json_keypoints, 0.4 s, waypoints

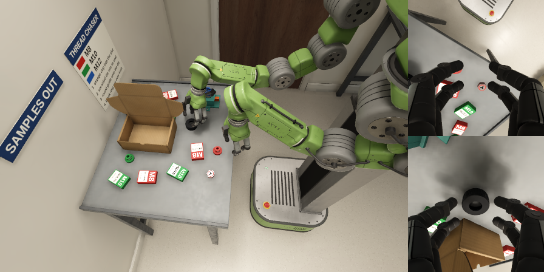R 574 -45 904, 22 18 -96, -65 76 0, 55, tips 18 -36 146, 18 35 146, -18 35 146, -18 -36 146. L 381 115 986, 0 0 -100, -50 86 0, 38, tips 18 27 146, 18 -27 146, -18 -28 147, -18 28 147. Camera 394 525 1703, 13 -51 -85, -99 -13 -7
{"right": {"points": [547.9, -67.4, 1019.5, 598.1, -74.1, 904.4, 549.6, -16.9, 904.3], "thumb": [18.4, -35.5, 146.2], "index": [18.4, 35.4, 146.3], "middle": [-18.4, 35.5, 146.4], "ring": [-18.4, -35.9, 146.5]}, "left": {"points": [380.8, 115.4, 1105.5, 366.3, 140.1, 985.5, 395.3, 90.3, 985.6], "thumb": [18.4, 26.7, 146.1], "index": [18.4, -27.0, 146.4], "middle": [-18.4, -28.0, 146.9], "ring": [-18.4, 28.1, 146.7]}}

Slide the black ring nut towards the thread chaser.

{"right": {"points": [547.6, -67.9, 986.9, 604.7, -69.2, 874.8, 555.9, -11.7, 874.6], "thumb": [18.4, -35.8, 146.2], "index": [18.4, 35.8, 146.4], "middle": [-18.4, 35.8, 146.4], "ring": [-18.4, -35.6, 146.5]}, "left": {"points": [380.2, 114.9, 1105.6, 365.7, 139.7, 985.6, 394.8, 89.8, 985.7], "index": [18.4, -27.1, 146.3]}}
